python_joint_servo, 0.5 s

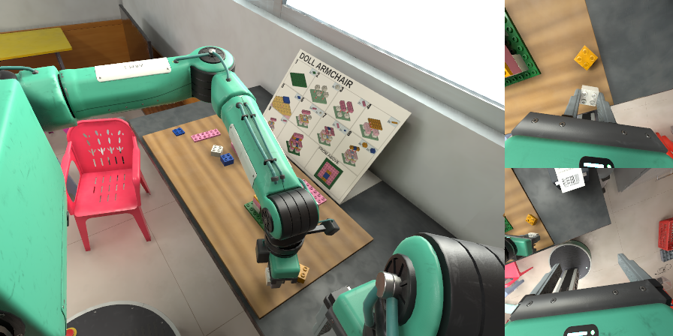R joints 114 69 -90 122 -70 104 -125, 443 -335 268, 0 0 -100, 0 -100 0, 110. L joints 93 4 -100 95 91 -81 73, 491 -107 56, 1 1 -100, -31 -95 -1, 31. Torso joints 603. Base. Camera 288 -346 642, 34 64 -69, 92 -39 8
right.servo_j([1.994, 1.199, -1.572, 2.121, -1.229, 1.820, -2.176])
right.gripper.move(0.110)
left.servo_j([1.616, 0.071, -1.739, 1.665, 1.585, -1.406, 1.271])
left.gripper.move(0.031)
torso.move(0.603)
base.move(0.000, 0.000, 0.000)

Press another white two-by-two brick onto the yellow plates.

right.servo_j([1.990, 1.202, -1.575, 2.124, -1.234, 1.815, -2.177])
left.servo_j([1.670, 0.241, -1.706, 1.711, 1.638, -1.454, 1.372])
left.gripper.move(0.000)
torso.move(0.606)
